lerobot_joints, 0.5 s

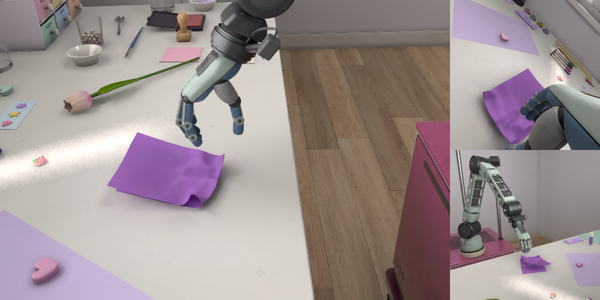R joints -46 15 -32 119 14 22 -3, 785 112 817, -17 1 -98, 97 15 -17, 45, tips 13 9 105, 17 67 105, 4 67 106, -10 68 102, -23 69 92. Camera 732 734 1182, 6 -84 -54, -100 -4 -4
{"j1.pos": -46.3, "j2.pos": 14.7, "j3.pos": -31.8, "j4.pos": 119.1, "j5.pos": 14.3, "j6.pos": 21.5, "j7.pos": -2.7, "grip.pos": 56, "thumb_x.pos": 13.0, "thumb_y.pos": 9.1, "thumb_z.pos": 104.8, "index_x.pos": 17.2, "index_y.pos": 67.2, "index_z.pos": 105.4, "middle_x.pos": 3.6, "middle_y.pos": 67.2, "middle_z.pos": 105.6, "ring_x.pos": -10.0, "ring_y.pos": 67.8, "ring_z.pos": 102.2, "little_x.pos": -23.0, "little_y.pos": 68.9, "little_z.pos": 91.8}

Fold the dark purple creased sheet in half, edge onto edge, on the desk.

{"j1.pos": -27.7, "j2.pos": 17.5, "j3.pos": -14.3, "j4.pos": 117.1, "j5.pos": 28.0, "j6.pos": 21.2, "j7.pos": -31.9, "grip.pos": 52, "thumb_x.pos": 13.1, "thumb_y.pos": 11.3, "thumb_z.pos": 104.7, "index_x.pos": 17.2, "index_y.pos": 65.8, "index_z.pos": 105.4, "middle_x.pos": 3.6, "middle_y.pos": 66.5, "middle_z.pos": 105.6, "ring_x.pos": -10.1, "ring_y.pos": 67.6, "ring_z.pos": 102.2, "little_x.pos": -23.1, "little_y.pos": 69.2, "little_z.pos": 91.6}
